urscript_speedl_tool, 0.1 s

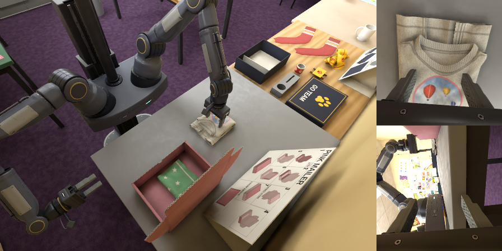R -364 809 257, 73 5 68, -4 100 -4, 69. L 138 779 546, 1 100 0, -68 1 73, 71. Base. Camera 832, 1 83 55, 100 -2 0

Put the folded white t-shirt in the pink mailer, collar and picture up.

speedl(in_tool([0.000, 0.000, 0.000, 0.00, 0.00, 0.00]), a=5) # right
rq_move(95) # right
speedl(in_tool([-0.012, -0.001, 0.056, 0.00, 0.00, 0.00]), a=5) # left
rq_move(91) # left
set_base([0.000, 0.000, 0.00])
